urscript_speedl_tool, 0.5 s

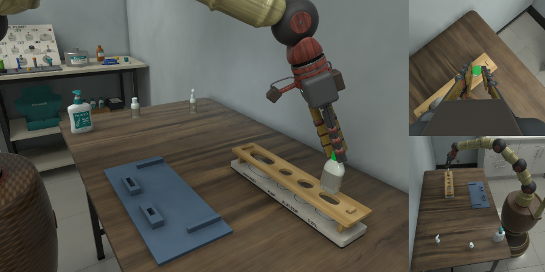R 286 274 547, 45 89 -4, -9 0 -100, 23. Base. Camera 465, 1 41 91, 100 -2 0

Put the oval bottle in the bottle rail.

speedl(in_tool([-0.004, 0.005, 0.010, 0.00, 0.01, 0.02]), a=5)
rq_move(218)
set_base([0.000, 0.000, 0.000])
